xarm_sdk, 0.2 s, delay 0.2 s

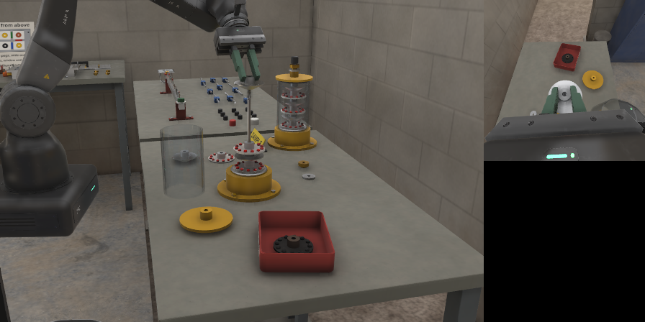R 569 7 282, 22 -67 -71, -95 -31 0, 23. Base. Camera 527 -1110 475, 2 94 -34, 100 -2 0
arm.set_servo_cartesian([568.8, 6.8, 282.5, -179.9, -44.6, -71.8])
arm.set_gripper_position(175)
base.move(0.0, 0.0, 0.0)

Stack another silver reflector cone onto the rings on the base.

arm.set_servo_cartesian([569.5, 6.1, 271.8, -179.6, -43.9, -72.0])
arm.set_gripper_position(90)
base.move(-0.1, -0.1, 0.0)
